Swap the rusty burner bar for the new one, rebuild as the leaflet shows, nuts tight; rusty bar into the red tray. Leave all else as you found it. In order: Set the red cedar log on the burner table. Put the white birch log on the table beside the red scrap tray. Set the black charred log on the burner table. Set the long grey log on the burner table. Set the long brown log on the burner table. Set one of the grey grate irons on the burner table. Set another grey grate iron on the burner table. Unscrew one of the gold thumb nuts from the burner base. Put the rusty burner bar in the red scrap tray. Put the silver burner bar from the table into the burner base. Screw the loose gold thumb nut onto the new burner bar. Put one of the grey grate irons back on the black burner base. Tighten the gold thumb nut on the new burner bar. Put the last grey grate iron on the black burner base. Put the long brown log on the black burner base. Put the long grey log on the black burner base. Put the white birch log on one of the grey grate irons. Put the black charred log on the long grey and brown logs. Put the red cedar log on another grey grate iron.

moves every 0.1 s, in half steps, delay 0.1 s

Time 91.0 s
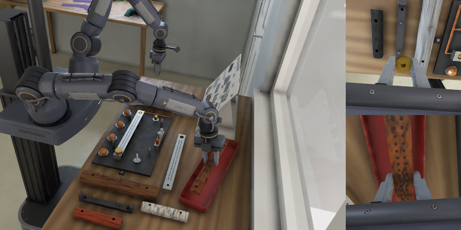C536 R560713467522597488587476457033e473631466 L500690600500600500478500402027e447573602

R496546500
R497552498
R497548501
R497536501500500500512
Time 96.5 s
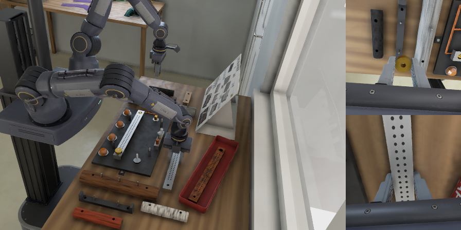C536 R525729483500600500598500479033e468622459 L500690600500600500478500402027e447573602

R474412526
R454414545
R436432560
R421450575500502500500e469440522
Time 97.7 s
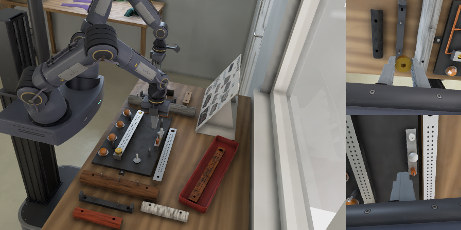C536 R500704507500600500598500478000e455595467 L500690600500600500478500402027e447573602

R512488486500500500540
R529474468500498500540
R554456446500498500540
R565448434500498500540
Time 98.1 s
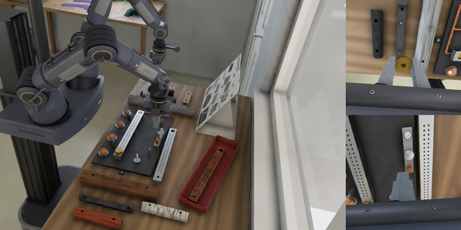C536 R503702505500600500598500479003e455596465 L500690600500600500478500402027e447573602

R559454441501498498500
R544464456
R523480476
R507492492500500500500
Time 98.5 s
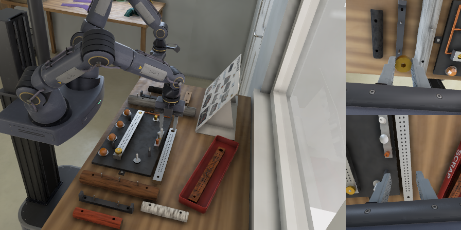C536 R515693494500600500598500480043e454597460 L500690600500600500478500402027e447573602

hold
hold
R497528501
R496560502
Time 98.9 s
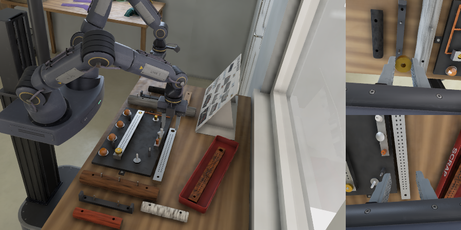C536 R516692493500600500598500480043e454597460 L500690600500600500478500402027e447573602

R495588501
R496600500
R496598500
R496588500
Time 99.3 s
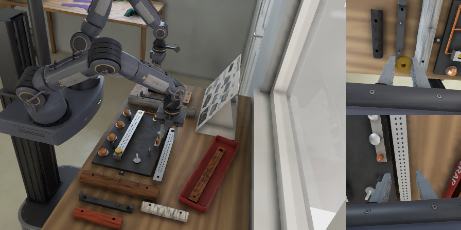C536 R516708493500600500598500480043e460604461 L500690600500600500478500402027e447573602

R497572501
R498554499
R501534498
R501518498
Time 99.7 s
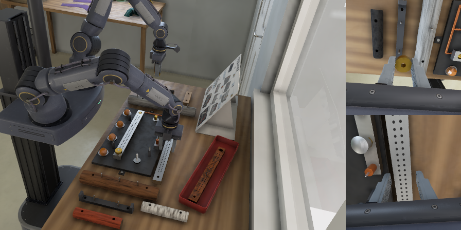C536 R516724493500600500598500480043e466613463 L500690600500600500478500402027e447573602

R503510499
R505510499
R504514498
R501516498
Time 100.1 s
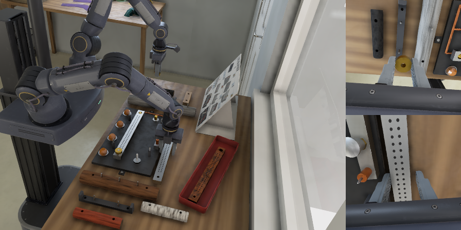C536 R517727493500600500598500480043e467615463 L500690600500600500478500402027e447573602

R498510499
hold
hold
R498498499500500500460
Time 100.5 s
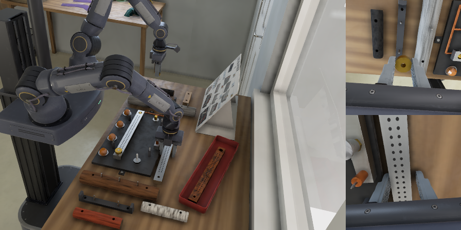C536 R517730493500600500598500480043e468617463 L500690600500600500478500402027e447573602

R498500499500500500460
R498500499500500500460
hold
hold
R500498500500500500490
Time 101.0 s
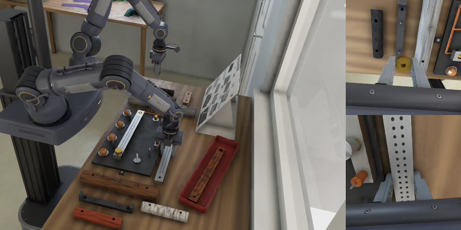C536 R517730493500600500598500480033e468617463 L500690600500600500478500402027e447573602

R497498501500500500490
R497498501500500500490
hold
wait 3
R498474499
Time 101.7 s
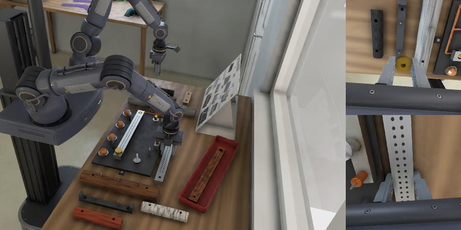C536 R517730493500600500598500480033e468617463 L500690600500600500478500402027e447573602

R497448501
R494414506
R483398513
R465394529
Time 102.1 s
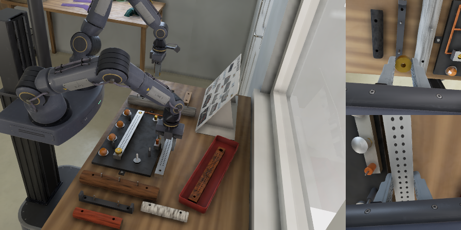C536 R516718494500600500598500480033e465611463 L500690600500600500478500402027e447573602

R446408547500502500500e458434506
R425440568
R412474579500502500500
R418516571
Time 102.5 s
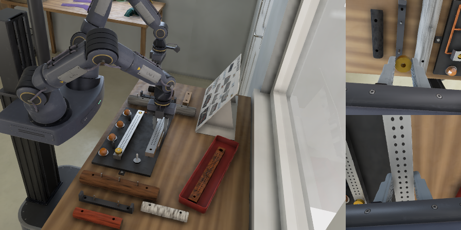C536 R504703505500600500598500479033e456597464 L500690600500600500478500402027e447573602

R435544557499502502500
R462560534
R487554511
R497534498
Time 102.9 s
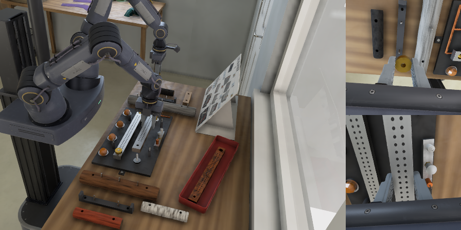C536 R493712515500600499598500478033e457596473 L500690600500600500478500402027e447573602

hold
hold
hold
hold
hold
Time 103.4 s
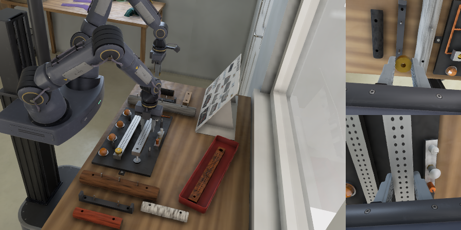C536 R493715514500600499598500478033e459598474 L500690600500600500478500402027e447573602

hold
R499498497
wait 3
R498508499
R499516502
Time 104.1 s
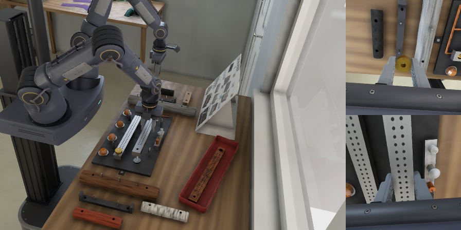C536 R494715514500600499598500478033e459598474 L500690600500600500478500402027e447573602

R499524502
R499524502
R498526499
R498524499
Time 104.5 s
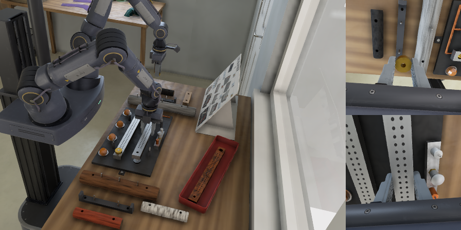C536 R494720515500600499598500478033e461601475 L500690600500600500478500402027e447573602

R498526499
R498522499
R498514499
hold
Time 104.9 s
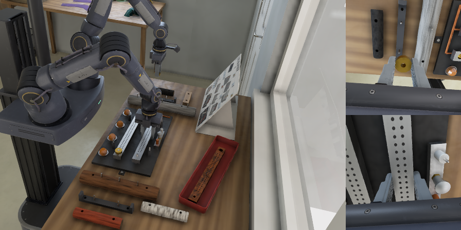C536 R494726515500600500598500478033e464605477 L500690600500600500478500402027e447573602

hold
R497502498500500500517
hold
hold
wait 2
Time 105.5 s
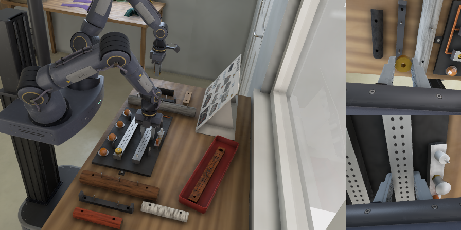C536 R494726515500600500598500478040e464605477 L500690600500600500478500402027e447573602

R498498499
R498488499 L497498489500496500500
R498472499 L493502471500488500500
R497450494500502500500 L490506441500476500500
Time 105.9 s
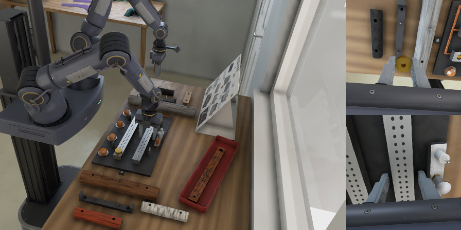C536 R494725515500600500598500478050e464605477 L500690599500600500480500402027e447573602

R493424484500508500500 L487508410500464500500
R486424460501520498492 L484510387500456500500
R473442430500534500500 L481514372500450500500
R465470404500546500500 L480514369500448500500
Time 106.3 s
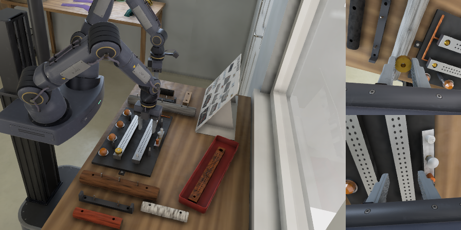C536 R492711509500600500595500469050e457596472 L497693580500600500506500400027e449573595

R462484393500552500500 L482514366498446499500
R460494392500554500500 L483514368498446499500
R462496393500554500500 L482514370498446499500
R462494393500554500500 L482514370500446500500
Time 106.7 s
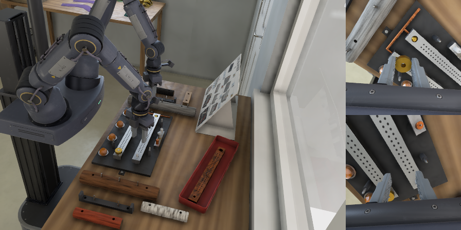C536 R485708488500600500578500437042e446588462 L494696553500600500542500409027e453574577

R460494392499554502500 L481514367500446500500
R461494395499552502500 L482514370498446499500
R462494393500552500500 L482516370498446499500
R462494393500554500500 L482516370498446499500
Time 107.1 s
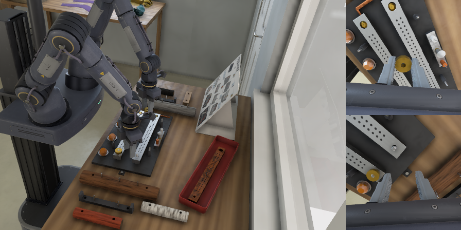C536 R477707466500600500549500413042e436584453 L491699526500600500573500432027e451578555

R462494393500554500500 L482514370498446499500
R463494396500552500500 L484514371497446501500
R461494395498552499500 L484514371497446501500
R464494401499550502500 L483522380500450500500
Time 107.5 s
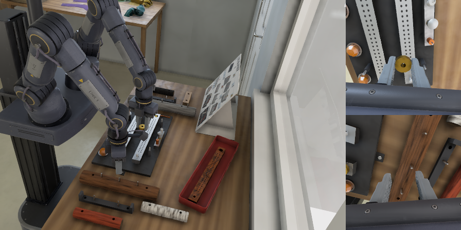C536 R470706444500600501513501401042e427582445 L487703499500600500593500463027e445586534

R467494408499548502500 L484534390500454500500
R474494425500538500500 L488544420498466499500
R480496450498526499500 L494550458498480499500
R487496474498514499500 L498540487
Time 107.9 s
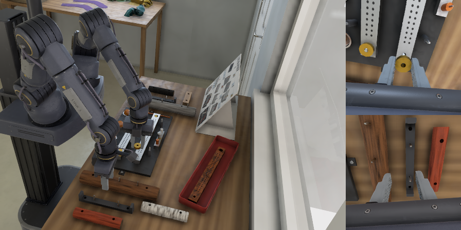C536 R464706426500600501483501402042e421583441 L485710478500600500600500491027e440600519

R496498491
R498498499500502500500 L501502503
hold
R499498502
hold
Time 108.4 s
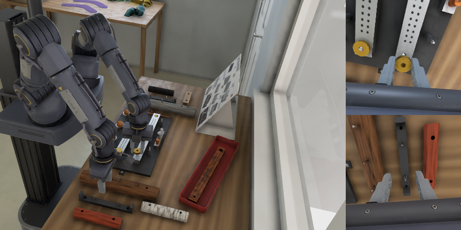C536 R463706423500600501478501402042e420583440 L485715478500600500600500493027e441603516

hold
L500498504
hold
L500498504
hold
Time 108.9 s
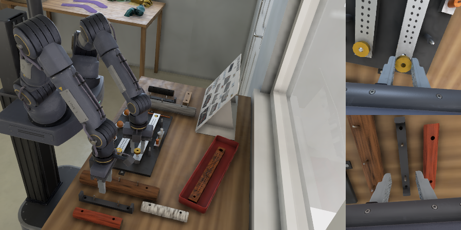C536 R463706423500600501478501402042e420583440 L485715478500600500600500493027e441603516

hold
R499510502 L498508503
R499522502 L498516503
R500542500 L498524503
R501554498 L497520501
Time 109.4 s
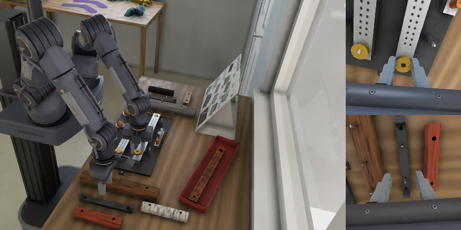C536 R463709423500600501478501402042e422584439 L485717478500600500600500493027e441604516

R500564500 L497512501
R500566500 L499504502500508500500
R499562502 L499500502500546500500
R500552500 L499500502500590500500
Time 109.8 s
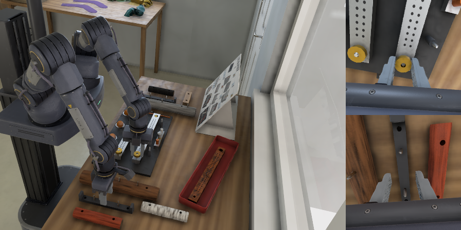C536 R463722423500600501478501402042e430592435 L485719478500600500599500488027e442606515

R499540502 L499500502500614500500
R499528502498500499460 L499500502500620500500
R499514502498500499460 L499500502499620502500
R499504502500500500460 L499500502499620502500
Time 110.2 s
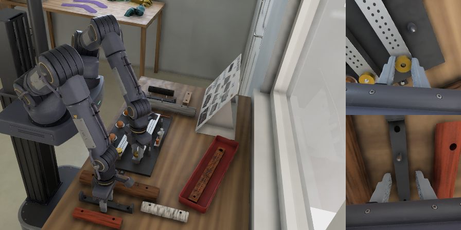C536 R463730423500600500478500402042e436598433 L485719478500600500562500422027e449604519

L499500502500622500500
R498498503500500500467 L497500501500620500500
L497500501500620500500
L497500501500622500500
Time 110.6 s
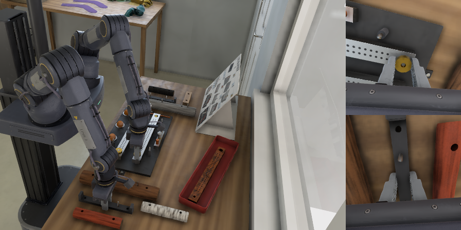C536 R463731423500600500478500402021e436599432 L485719478500600500483500402027e457604525

L497500501500622500500
L497500501500618500500
R499496502 L497500501500618500500
L497500501500618500500
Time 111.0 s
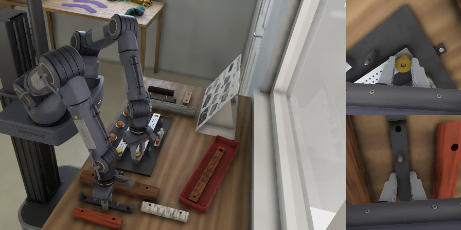C536 R463731423500600500478500402021e436599432 L485719477500600500414500449027e464606530

L497500501500620500500
L497500501500622500500
L497500501500622500500
L496500502500618500500
